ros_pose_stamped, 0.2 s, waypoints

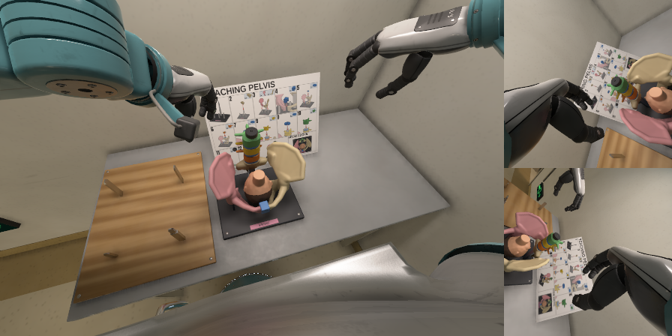R 405 -319 383, 33 -7 -94, 67 72 18, 46, tips 15 16 124, 24 77 125, 6 78 125. L 435 13 337, 18 9 -98, -80 59 -9, 50, tips 15 -14 124, 24 -79 126, 6 -79 125. Base. Head -15 55. Camera 142 -19 578, 55 -15 -82, -26 -97 0
right_pose: {position: {x: 0.4051, y: -0.3195, z: 0.3828}, orientation: {x: 0.376, y: 0.911, z: 0.030, w: 0.167}}
right_gripper: {position: 0.0465}
right_thumb: {thumb_x: 0.0148, thumb_y: 0.0159, thumb_z: 0.1243}
right_index: {index_x: 0.0239, index_y: 0.0772, index_z: 0.1255}
right_middle: {middle_x: 0.0061, middle_y: 0.0776, middle_z: 0.1252}
left_pose: {position: {x: 0.4345, y: 0.0132, z: 0.3366}, orientation: {x: -0.450, y: 0.887, z: 0.001, w: 0.101}}
left_gripper: {position: 0.0500}
left_thumb: {thumb_x: 0.0149, thumb_y: -0.0140, thumb_z: 0.1245}
left_index: {index_x: 0.0238, index_y: -0.0794, index_z: 0.1257}
left_middle: {middle_x: 0.0062, middle_y: -0.0787, middle_z: 0.1249}
base: {forward: 0.0000, left: 0.0000, turn_left: 0.000}
head: {pan: -0.260, tilt: 0.962}

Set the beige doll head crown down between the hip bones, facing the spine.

right_pose: {position: {x: 0.4052, y: -0.3194, z: 0.3828}, orientation: {x: 0.376, y: 0.911, z: 0.029, w: 0.167}}
right_thumb: {thumb_x: 0.0148, thumb_y: 0.0160, thumb_z: 0.1243}
right_index: {index_x: 0.0239, index_y: 0.0770, index_z: 0.1255}
right_middle: {middle_x: 0.0058, middle_y: 0.0778, middle_z: 0.1252}
left_pose: {position: {x: 0.4482, y: 0.0342, z: 0.3507}, orientation: {x: -0.375, y: 0.920, z: -0.009, w: 0.116}}
left_thumb: {thumb_x: 0.0150, thumb_y: -0.0133, thumb_z: 0.1245}
left_index: {index_x: 0.0238, index_y: -0.0794, index_z: 0.1256}
left_middle: {middle_x: 0.0061, middle_y: -0.0787, middle_z: 0.1248}
base: {forward: -0.0002, left: 0.0001, turn_left: 0.000}
